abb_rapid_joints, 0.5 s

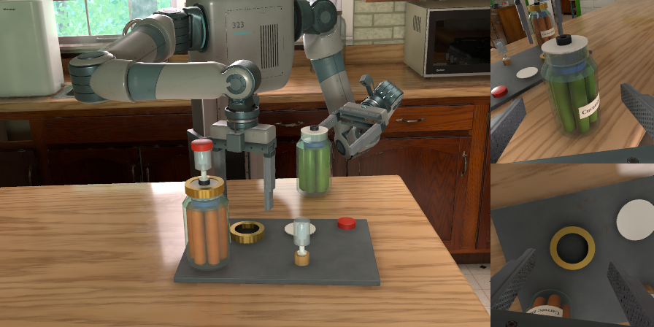R joints 82 47 -83 96 -96 92 -80, 634 -303 1010, 0 0 -100, 79 62 0, 97. L joints 4 15 -4 134 -106 80 -36, 455 41 1027, 27 -91 -31, -96 -28 0, 128. Torso joints 790. Base. Camera 1697 -822 1514, -85 42 -34, 45 89 -4
T_ROB_R: MoveAbsJ [81.6,47.1,-82.6,96.0,-95.7,91.9,-79.6], vmax, fine, tool0;
T_ROB_R: g_MoveTo 96.7;
T_ROB_L: MoveAbsJ [3.9,15.3,-4.0,133.7,-105.9,80.0,-36.4], vmax, fine, tool0;
T_ROB_L: g_MoveTo 128.0;
Set_torso [790.0];
Set_base [0.0,0.0,0.0];

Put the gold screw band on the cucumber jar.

T_ROB_R: MoveAbsJ [79.8,47.0,-84.8,95.7,-97.3,88.5,-79.4], vmax, fine, tool0;
T_ROB_L: MoveAbsJ [4.1,15.3,-4.0,133.7,-105.9,80.0,-36.3], vmax, fine, tool0;
Set_base [0.0,0.1,0.0];
